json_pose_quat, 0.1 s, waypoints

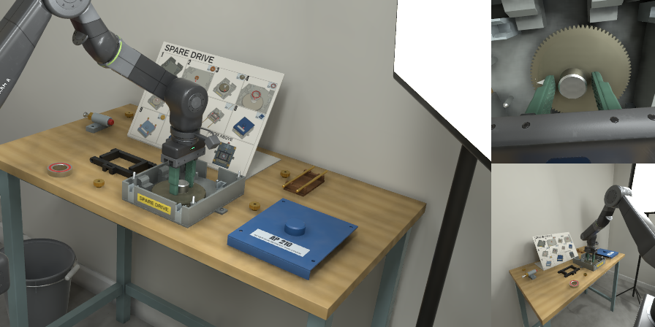R 591 -222 37, 0 1 -100, -100 2 0, 48. Base. Camera -500 -1038 716, 79 46 -41, 54 -84 9
{"arm": {"position": [0.591, -0.222, 0.037], "rotation": [0.002, -0.701, 0.713, 0.002], "gripper": 0.048}, "base": [0.000, 0.000, 0.000]}

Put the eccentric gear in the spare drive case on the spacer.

{"arm": {"position": [0.587, -0.223, 0.045], "rotation": [0.000, -0.704, 0.710, 0.001], "gripper": 0.085}, "base": [0.000, -0.001, 0.000]}
